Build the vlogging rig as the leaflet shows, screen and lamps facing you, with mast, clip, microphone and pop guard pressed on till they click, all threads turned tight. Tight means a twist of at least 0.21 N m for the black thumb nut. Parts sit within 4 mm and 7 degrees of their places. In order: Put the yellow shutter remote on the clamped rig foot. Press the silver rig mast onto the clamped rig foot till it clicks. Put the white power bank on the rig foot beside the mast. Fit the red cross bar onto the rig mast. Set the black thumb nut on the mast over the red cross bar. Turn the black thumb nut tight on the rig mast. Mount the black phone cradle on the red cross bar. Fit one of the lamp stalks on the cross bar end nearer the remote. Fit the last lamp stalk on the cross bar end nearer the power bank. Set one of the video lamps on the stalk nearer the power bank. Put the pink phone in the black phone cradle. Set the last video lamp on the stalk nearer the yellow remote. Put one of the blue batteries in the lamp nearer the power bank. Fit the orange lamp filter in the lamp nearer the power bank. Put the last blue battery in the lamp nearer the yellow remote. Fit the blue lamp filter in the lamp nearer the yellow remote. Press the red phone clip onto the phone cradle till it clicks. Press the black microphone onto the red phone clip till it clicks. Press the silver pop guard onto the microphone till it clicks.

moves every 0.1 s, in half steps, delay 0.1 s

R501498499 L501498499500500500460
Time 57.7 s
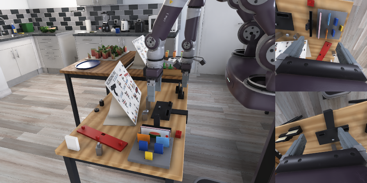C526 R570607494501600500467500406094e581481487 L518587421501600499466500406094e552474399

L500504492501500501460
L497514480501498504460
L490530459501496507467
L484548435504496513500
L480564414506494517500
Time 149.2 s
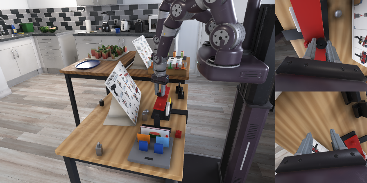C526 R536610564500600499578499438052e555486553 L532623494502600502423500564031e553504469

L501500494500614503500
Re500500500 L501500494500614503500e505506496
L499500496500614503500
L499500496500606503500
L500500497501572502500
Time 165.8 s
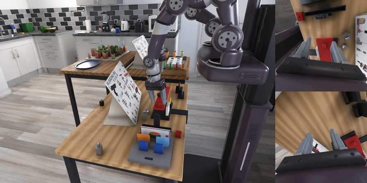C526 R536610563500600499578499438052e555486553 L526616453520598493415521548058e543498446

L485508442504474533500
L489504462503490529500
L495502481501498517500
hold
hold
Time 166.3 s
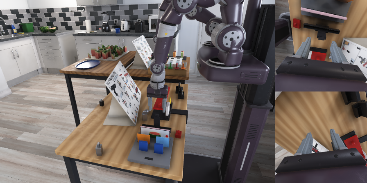C526 R536609563500600499578499438052e555486553 L522618440501600500404501526058e546496436

hold
L503498497
L503506497
L502524499500498500500
L500542500
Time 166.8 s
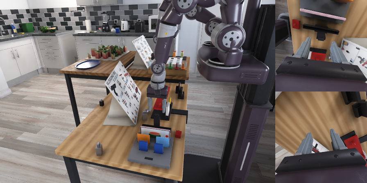C526 R536609563500600499578499438052e555486553 L522619440500600500404500527058e546496436

L499558498
L502556499
L502542499
L502524499
hold
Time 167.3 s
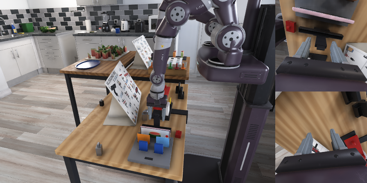C526 R536610563500600499578499438052e555486553 L522632440501600500403501526058e540507437

hold
L503498500
hold
L502498499500500500460
L502498499500500500460
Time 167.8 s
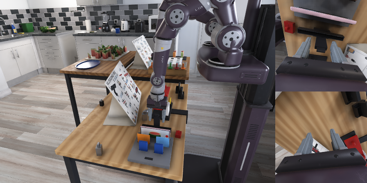C526 R536610563500600499578499438052e555486553 L522633440500600500403501526056e540509437

L502498499500500500460
hold
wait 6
L501498502
L500498503
hold
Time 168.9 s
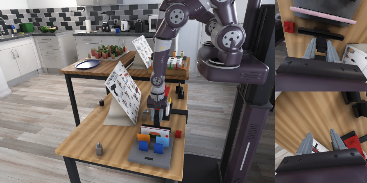C526 R536609563500600499578499438052e555486553 L522633440501600500403501526031e540509437

hold
hold
L502484499
L502466499
L503434500
L505408503500500497500
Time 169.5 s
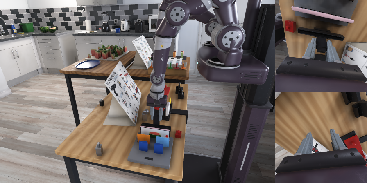C526 R536610563500600499578499438052e555486553 L522630440500600500403501526031e541506437

L524398516498500486500
L548400533495494475500
L572422552487468472500
L585448567477436475500e535468551
L580468577473416489500e538484554
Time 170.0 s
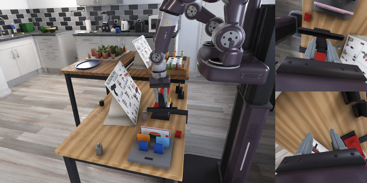C526 R536609563500600499578499438052e555486553 L531606447513599495402514516031e551487440

L565476584474408506500e544488552
L542480590480406517500
L520480595487404522500
L495480603495404525500
L479482606502408524500
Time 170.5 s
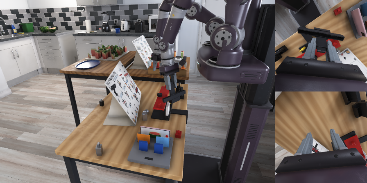C526 R536609563500600499578499438052e555486553 L544600469514598486421503438031e561483453

L474486594508420519500
L478492576511438517500
L486506548510464512500
L495516525508486506500
L499514508
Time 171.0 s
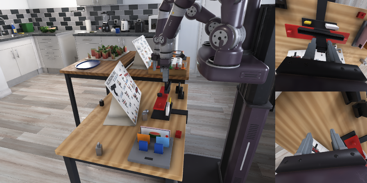C526 R536610563500600499578499438052e555486553 L539598491502600496472497404031e563484461

hold
hold
hold
L502498499501500502500
L502500496501498502500
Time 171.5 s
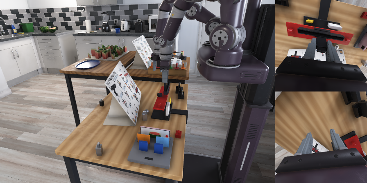C526 R536610563500600499578499438052e555486553 L539600492502600498473499404031e563485462

L502504496501498502500
L502508496
L502508496
L500508497
L502508499
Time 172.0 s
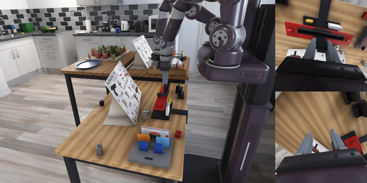C526 R536610563500600499578499438052e555486553 L539602492501600499474499403031e563486462

L502508499
L503508497
L502508499
L502508499
L502508499
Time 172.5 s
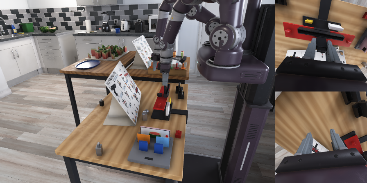C526 R536610563500600499578499438052e555486553 L539605492501600499474499403031e562488463

L502508499
L502508499
L502506499
L502504499
hold
